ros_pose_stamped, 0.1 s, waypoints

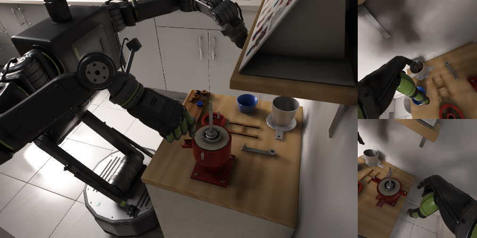R 491 -234 282, 0 24 -97, 100 0 0, 46, tips 15 5 124, 15 89 126, 6 44 74, -10 40 66, -22 39 60. L 615 134 209, 2 -20 -98, -99 -10 0, 96, tips 15 12 123, 23 -103 125, 6 -106 126, -10 -40 66, -21 -39 59. Base. Camera 687 -588 686, -34 66 -68, 92 37 -10
right_pose: {position: {x: 0.4909, y: -0.2341, z: 0.2823}, orientation: {x: -0.701, y: -0.703, z: -0.084, w: 0.084}}
right_gripper: {position: 0.0463}
right_thumb: {thumb_x: 0.0152, thumb_y: 0.0049, thumb_z: 0.1245}
right_index: {index_x: 0.0153, index_y: 0.0886, index_z: 0.1256}
right_middle: {middle_x: 0.0062, middle_y: 0.0438, middle_z: 0.0740}
right_ring: {ring_x: -0.0101, ring_y: 0.0404, ring_z: 0.0662}
right_little: {little_x: -0.0217, little_y: 0.0387, little_z: 0.0598}
left_pose: {position: {x: 0.6153, y: 0.1344, z: 0.2087}, orientation: {x: 0.739, y: -0.665, z: 0.076, w: 0.069}}
left_gripper: {position: 0.0960}
left_thumb: {thumb_x: 0.0147, thumb_y: 0.0123, thumb_z: 0.1229}
left_index: {index_x: 0.0232, index_y: -0.1027, index_z: 0.1253}
left_middle: {middle_x: 0.0061, middle_y: -0.1059, middle_z: 0.1255}
left_ring: {ring_x: -0.0097, ring_y: -0.0399, ring_z: 0.0660}
left_little: {little_x: -0.0212, little_y: -0.0391, little_z: 0.0592}
base: {forward: 0.0000, left: 0.0000, turn_left: 0.000}

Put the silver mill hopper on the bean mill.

right_pose: {position: {x: 0.4803, y: -0.2557, z: 0.2988}, orientation: {x: -0.697, y: -0.702, z: -0.101, w: 0.105}}
right_thumb: {thumb_x: 0.0151, thumb_y: 0.0056, thumb_z: 0.1245}
right_index: {index_x: 0.0152, index_y: 0.0890, index_z: 0.1258}
right_middle: {middle_x: 0.0063, middle_y: 0.0438, middle_z: 0.0741}
right_ring: {ring_x: -0.0102, ring_y: 0.0402, ring_z: 0.0656}
right_little: {little_x: -0.0215, little_y: 0.0386, little_z: 0.0599}
left_pose: {position: {x: 0.6390, y: 0.1415, z: 0.1923}, orientation: {x: 0.738, y: -0.667, z: 0.078, w: 0.066}}
left_thumb: {thumb_x: 0.0147, thumb_y: 0.0131, thumb_z: 0.1230}
left_index: {index_x: 0.0235, index_y: -0.1058, index_z: 0.1241}
left_middle: {middle_x: 0.0060, middle_y: -0.1060, middle_z: 0.1255}
left_ring: {ring_x: -0.0097, ring_y: -0.0399, ring_z: 0.0654}
left_little: {little_x: -0.0210, little_y: -0.0392, little_z: 0.0592}
base: {forward: 0.0004, left: -0.0004, turn_left: 0.000}
